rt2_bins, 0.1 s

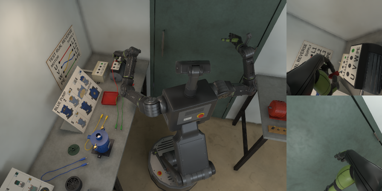R 380 -436 1263, 85 50 -17, 47 -86 -19, 96, tips 15 -12 123, 21 106 124, 4 106 125, -13 107 122, -28 104 102. L 639 327 1024, 1 49 -87, -89 -39 -23, 1, tips 17 -35 107, 19 -57 107, 6 -45 63, -10 -43 56, -22 -42 50. Base. Camera -636 445 2220, 59 -15 -80, -29 -96 -3

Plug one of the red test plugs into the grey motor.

0 128 128 128 128 128 128 0 128 128 128 128 128 128 128 128 128 128 128 128 128 128 128 134 132 132 140 135 127 255 128 128 128 128 128 128 128 128 128 128 128 128 128 128 128 128 128 128
